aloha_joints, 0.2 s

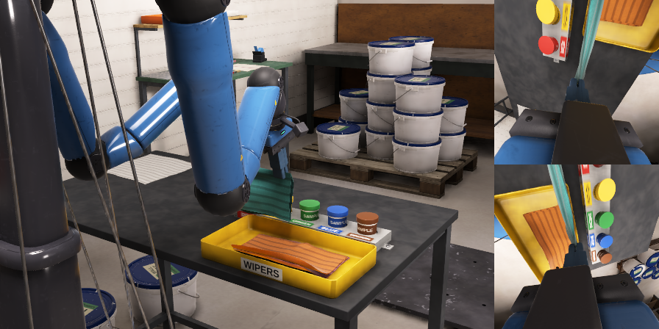R joints -18 8 115 -5 -110 -74, 490 -99 1039, 25 0 -97, 97 -1 25, 2. L joints -18 9 115 -5 -110 -74, 490 98 1039, 24 0 -97, -97 0 -24, 2. Torso joints 800. Base. Camera -653 -861 1485, 76 57 -30, 59 -80 -3
[-0.317, 0.150, 2.008, -0.082, -1.927, -1.295, 0.03, -0.319, 0.147, 2.011, -0.082, -1.920, -1.284, 0.03, 0.800, 0.000, 0.000, 0.000]

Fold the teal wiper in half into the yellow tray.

[-0.314, 0.150, 2.007, -0.081, -1.925, -1.297, 0.01, -0.321, 0.148, 2.009, -0.084, -1.920, -1.283, 0.01, 0.800, -0.006, -0.048, -0.002]
